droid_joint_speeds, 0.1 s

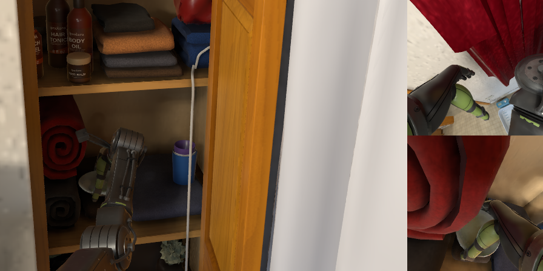R joints 71 25 -3 40 33 -72 1, 716 -386 67, 14 32 -94, 97 -21 8, 96, tips 16 -19 119, 21 109 121, 4 112 122, -12 112 119, -28 105 101. L joints 92 134 -14 126 141 -109 18, 72 364 283, 0 0 -100, -100 0 0, 96, tips 15 12 123, 21 -106 124, 4 -106 125, -13 -107 122, -28 -104 102. Torso joints 426. Camera -782 -198 923, 86 -27 -43, -27 -96 4

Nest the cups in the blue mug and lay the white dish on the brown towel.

[-0.06, -0.02, 0.01, -0.03, 0.01, 0.08, -0.03, 0.00, 0.000, 0.000, 0.000, 0.000, 0.000, 0.000, 0.000, 0.000, 0.000, 0.000, 0.000, 0.000, 0.000, 0.000, 0.000, 0.00, 0.00, 0.00, 0.00, 0.00, 0.00, 0.00, 0.00, 0.000, 0.000, 0.000, 0.000, 0.000, 0.000, 0.000, 0.000, 0.000, 0.000, 0.000, 0.000, 0.000, 0.000, 0.000, 0.000]
